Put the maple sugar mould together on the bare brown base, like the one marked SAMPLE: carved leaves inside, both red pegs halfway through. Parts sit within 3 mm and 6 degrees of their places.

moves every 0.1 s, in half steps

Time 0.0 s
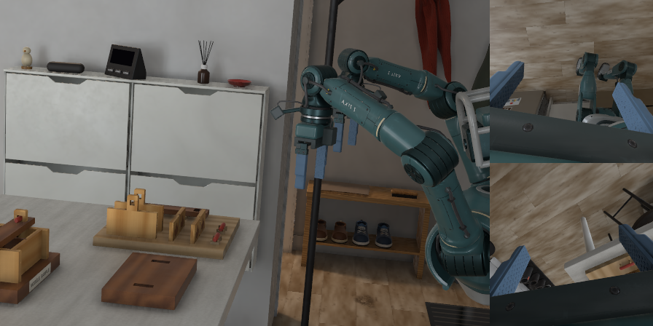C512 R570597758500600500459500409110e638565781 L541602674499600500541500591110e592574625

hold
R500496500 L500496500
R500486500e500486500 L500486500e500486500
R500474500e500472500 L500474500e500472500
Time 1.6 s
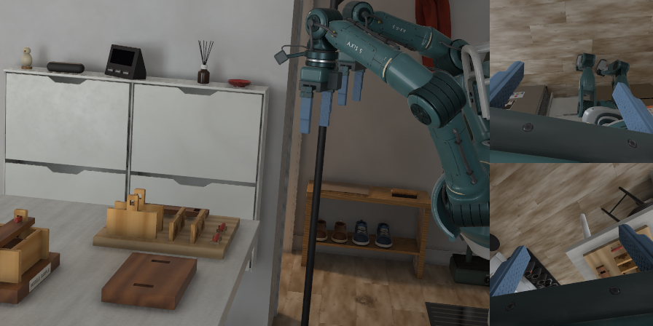C512 R570567758500600500459500409110e638538781 L541571674499600500542500591110e592547626

R500460500e500458500 L500460500e500458500
R500462500e500458502 L500462500e500460498
R500470498e502456504 L500470500e499462494
R500482500e502470504 L500482500e499476494
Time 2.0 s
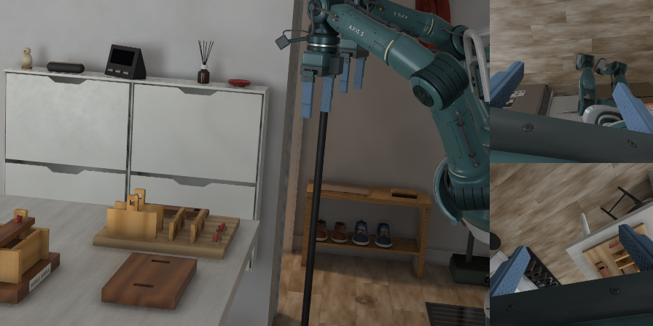C512 R570560758500600500459500409110e638529781 L541564674499600500542500591110e592538626

hold
hold
hold
hold
hold
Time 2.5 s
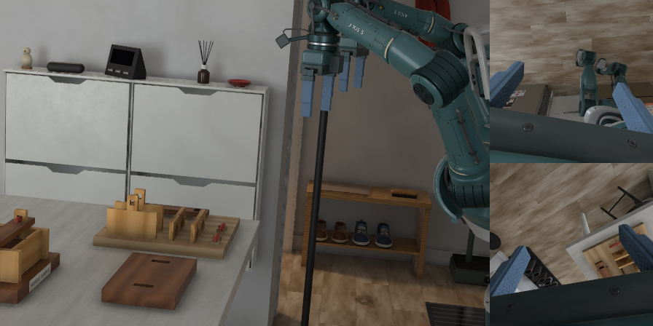C512 R571560758500600500459500409110e638527781 L541564674499600501542500591110e592537625

L500500500 B501501501
B503504502
B507508505
B511513507
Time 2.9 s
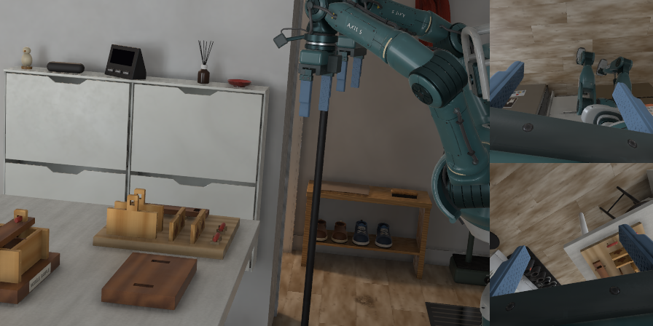C512 R569560757500600500460500409110e636527780 L540564673499600500541500591110e591537624

B514517510
B517521512
B521524515
B524528517
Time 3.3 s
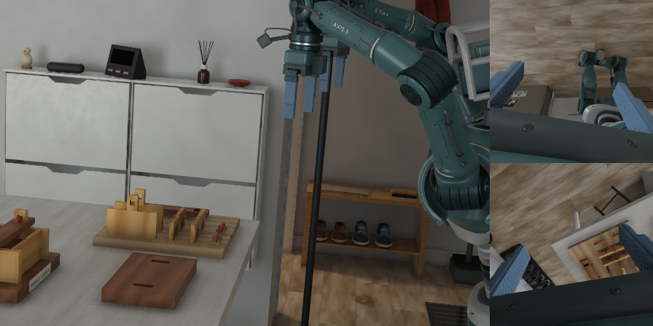C512 R555560747500600500463500407110e624527775 L530564662499600500537500593110e584537617

B526531518
B527534519
B529536521
B531538523
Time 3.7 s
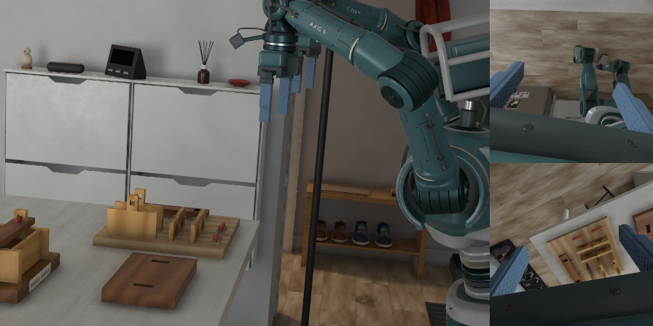C512 R537560733500600500469500405110e604527764 L516564646499600500532500595110e573537604

B532539523
B533540523
B533540523
B533540524
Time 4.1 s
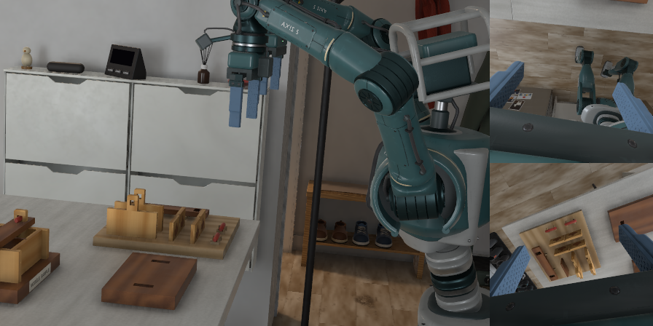C512 R516560714500600500476500403110e581527750 L501564626499600500525500597110e561537589

B532539523
B531538522
B529536521
B527533520
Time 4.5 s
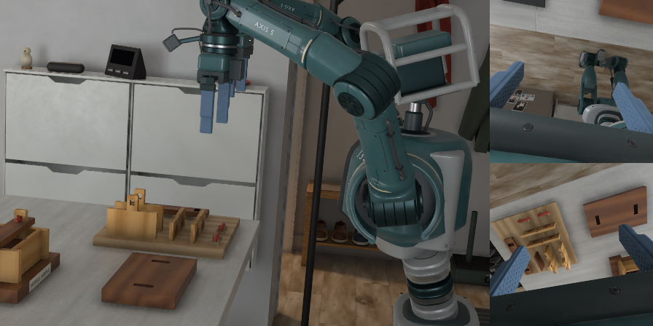C512 R497560695500600500482500402110e560527735 L489564606499600500519500598110e551537573

B525530518
B523528516
B521525514
B518521512
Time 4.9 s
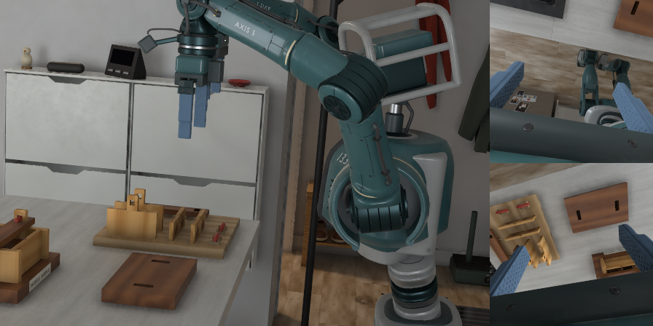C512 R485560681500600500486500401110e545527723 L481564592499600500514500599110e544537561

B514516510
B510512508
B507508505
hold
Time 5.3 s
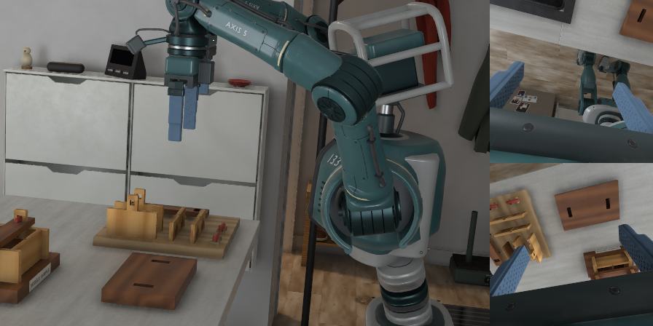C512 R480560675500600500488500401110e538527718 L478564586499600500512500599110e541537555

hold
R502500502
hold
hold
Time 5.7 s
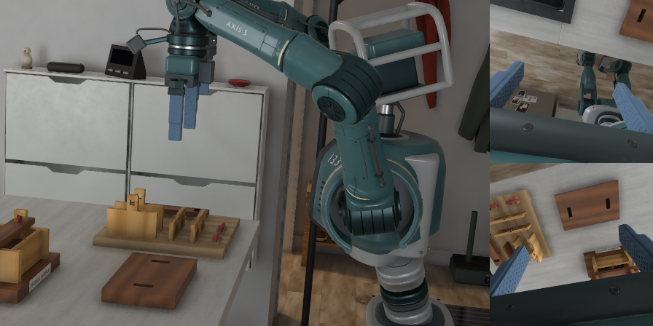C512 R481560675500600500488500401110e538527718 L478564586499600500512500599110e541537555

hold
hold
hold
E495504
E474519
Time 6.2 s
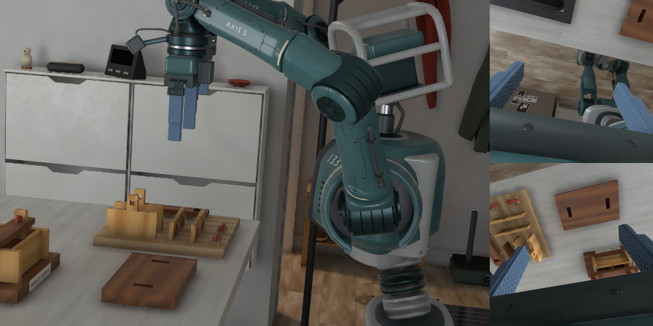C512 R480560675500600500488500401110e538527718 L478564586499600500512500599110e541537555

E442542
E409565
E390578
E391578
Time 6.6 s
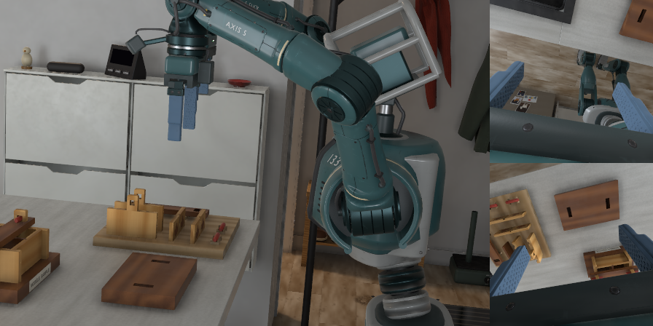C512 R480560675500600500488500401110e538527718 L478564586499600500512500599110e541537555

E413562
E447538
hold
hold
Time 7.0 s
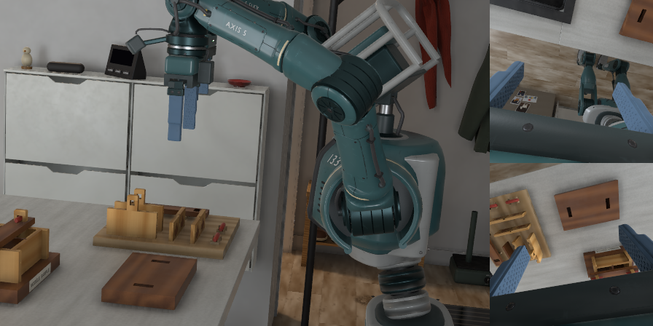C512 R480560675500600500488500401110e538527718 L478564586499600500512500599110e541537555

hold
hold
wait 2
R491496515500500500460e489506509
R479494531500502500460e479514521
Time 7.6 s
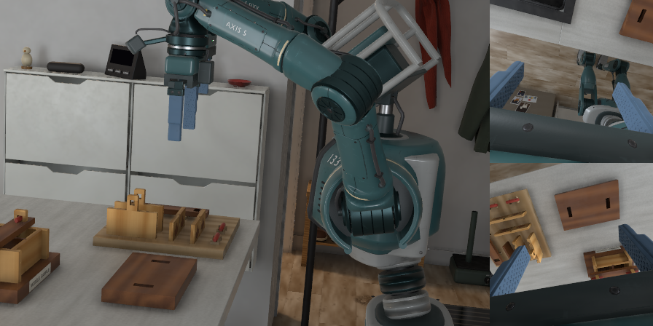C512 R480559676500600500488500401106e537528718 L478564586499600500512500599110e541537555

R461508555500510500460e476518528
R449526573500522500460e478516534
R445542582500540500460e480518538
R445550582500554500500e476524544
